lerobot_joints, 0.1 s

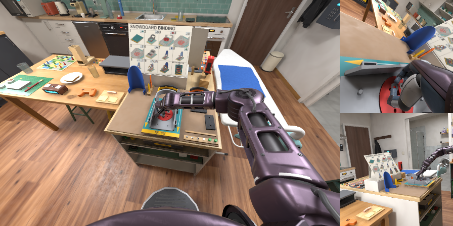R joints 83 15 -108 84 54 -42 52, 548 72 53, 0 0 -100, 80 60 0, 7, tips 14 23 91, 15 48 93, 6 38 55, -9 36 48, -18 34 44. Torso joints 720. Base. Head 2 51. Camera 128 1 576, 63 2 -77, 3 -100 0
{"j1.pos": 83.1, "j2.pos": 15.2, "j3.pos": -108.2, "j4.pos": 84.5, "j5.pos": 54.3, "j6.pos": -42.0, "j7.pos": 52.0, "grip.pos": 9, "thumb_x.pos": 14.2, "thumb_y.pos": 23.1, "thumb_z.pos": 91.4, "index_x.pos": 15.3, "index_y.pos": 47.7, "index_z.pos": 92.5, "middle_x.pos": 5.6, "middle_y.pos": 37.7, "middle_z.pos": 54.5, "ring_x.pos": -8.8, "ring_y.pos": 35.6, "ring_z.pos": 48.4, "little_x.pos": -18.1, "little_y.pos": 34.1, "little_z.pos": 44.1, "t1.pos": 720.1, "forward.pos": 0.0, "left.pos": 0.0, "turn_left.pos": 0.0, "pan.pos": 1.8, "tilt.pos": 50.5}

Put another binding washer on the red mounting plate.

{"j1.pos": 82.3, "j2.pos": 15.2, "j3.pos": -108.2, "j4.pos": 84.2, "j5.pos": 53.4, "j6.pos": -41.8, "j7.pos": 52.3, "grip.pos": 0, "thumb_x.pos": 12.8, "thumb_y.pos": 26.1, "thumb_z.pos": 89.2, "index_x.pos": 16.5, "index_y.pos": 41.2, "index_z.pos": 89.1, "middle_x.pos": 5.6, "middle_y.pos": 37.7, "middle_z.pos": 54.6, "ring_x.pos": -9.0, "ring_y.pos": 35.8, "ring_z.pos": 48.1, "little_x.pos": -17.8, "little_y.pos": 34.1, "little_z.pos": 44.1, "t1.pos": 720.1, "forward.pos": -0.2, "left.pos": -0.2, "turn_left.pos": 0.0, "pan.pos": 1.6, "tilt.pos": 50.5}
